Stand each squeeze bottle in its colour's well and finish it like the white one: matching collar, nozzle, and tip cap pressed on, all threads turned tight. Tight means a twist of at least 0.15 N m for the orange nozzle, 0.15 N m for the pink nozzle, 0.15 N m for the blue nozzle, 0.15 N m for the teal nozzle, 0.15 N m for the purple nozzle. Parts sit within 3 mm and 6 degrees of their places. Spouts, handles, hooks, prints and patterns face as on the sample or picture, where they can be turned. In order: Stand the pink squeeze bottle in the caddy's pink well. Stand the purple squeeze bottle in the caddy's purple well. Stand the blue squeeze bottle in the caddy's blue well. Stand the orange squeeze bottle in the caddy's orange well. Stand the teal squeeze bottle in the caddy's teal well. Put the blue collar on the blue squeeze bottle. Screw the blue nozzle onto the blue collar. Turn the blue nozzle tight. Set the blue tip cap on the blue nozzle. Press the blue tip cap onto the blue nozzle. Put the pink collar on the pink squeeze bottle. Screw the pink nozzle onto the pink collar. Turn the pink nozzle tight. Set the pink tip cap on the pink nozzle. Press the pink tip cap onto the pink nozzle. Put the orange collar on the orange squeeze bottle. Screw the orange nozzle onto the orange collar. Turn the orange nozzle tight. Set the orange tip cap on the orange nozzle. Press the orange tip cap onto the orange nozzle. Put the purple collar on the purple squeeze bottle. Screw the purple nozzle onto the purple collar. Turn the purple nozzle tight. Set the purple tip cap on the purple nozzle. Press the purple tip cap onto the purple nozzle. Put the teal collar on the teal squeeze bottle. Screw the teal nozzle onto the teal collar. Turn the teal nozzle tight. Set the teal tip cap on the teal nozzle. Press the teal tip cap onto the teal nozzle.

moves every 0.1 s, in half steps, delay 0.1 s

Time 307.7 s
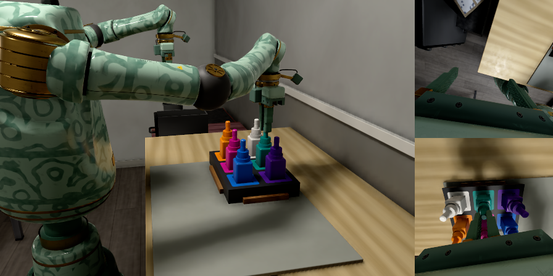C519 R539576480498600501535501406013e500531420 L461551583501600500524499403110e390511589

hold
hold
R497496497
R492478494
R481458488501500499535
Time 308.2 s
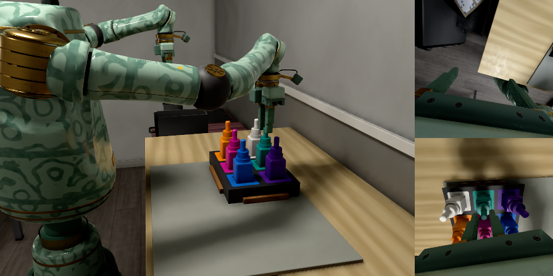C519 R538576480498600501535501406025e500531420 L461551583501600499524499403110e390511589

R460448474
R443450460e518490433
R437456457e517484434
R444464461e513476446
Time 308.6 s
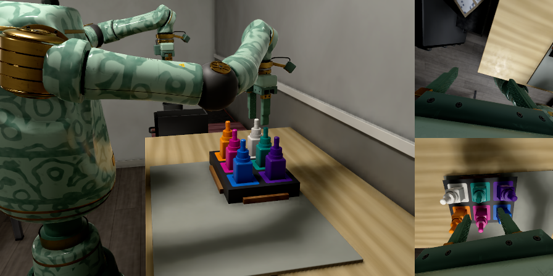C519 R531566475499600501535501406060e504528409 L461551583501600499524499403110e390511589

R458472471e508476461
R471480480
R485490489
R495496497
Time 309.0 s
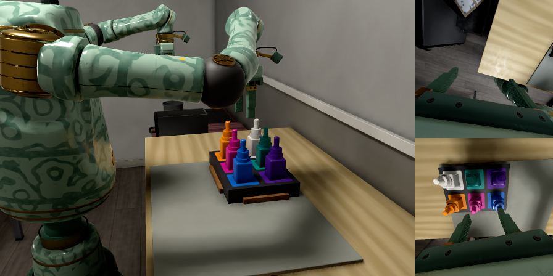C519 R522560468499600501535501406060e506524400 L461551583501600499524499403110e390510589

hold
hold
hold
hold
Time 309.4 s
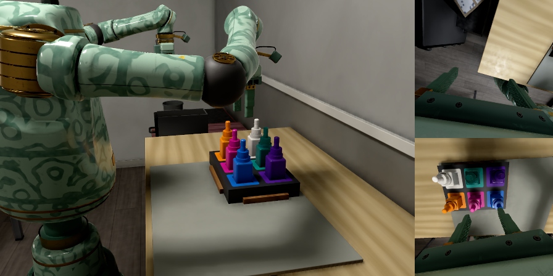C519 R521559468498600501535501406060e506524400 L461551583501600499524499403110e390510589

hold
hold
hold
hold
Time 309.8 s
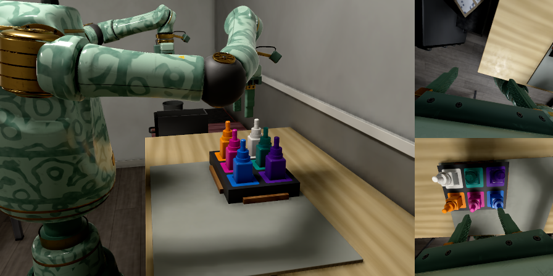C519 R521559468498600501535501406060e506524400 L461551583501600500524499403110e390510589

done
